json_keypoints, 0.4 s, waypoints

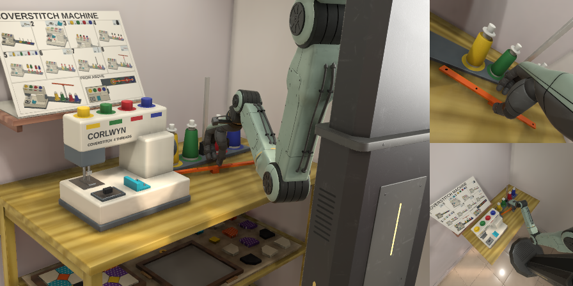R 606 -97 52, 6 0 -100, 100 -7 6, 33, tips 19 30 148, 31 82 150, 9 82 150, -13 48 80. Base. Camera -704 752 615, 80 -51 -31, -52 -85 6
{"arm": {"points": [599.4, -96.6, 172.3, 580.0, -94.9, 51.0, 632.3, -98.5, 53.9], "thumb": [19.0, 30.3, 148.5], "index": [30.6, 81.8, 150.0], "middle": [8.5, 82.1, 150.1], "ring": [-13.3, 48.4, 79.6]}, "base": [0.0, 0.0, 0.000]}

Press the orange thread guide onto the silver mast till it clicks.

{"arm": {"points": [599.2, -95.9, 148.6, 578.7, -94.4, 27.5, 631.0, -97.6, 30.0], "thumb": [19.1, 30.8, 148.4], "index": [30.6, 81.3, 150.0], "middle": [8.4, 81.7, 150.1], "ring": [-13.3, 48.2, 79.1]}, "base": [0.1, 0.0, 0.000]}
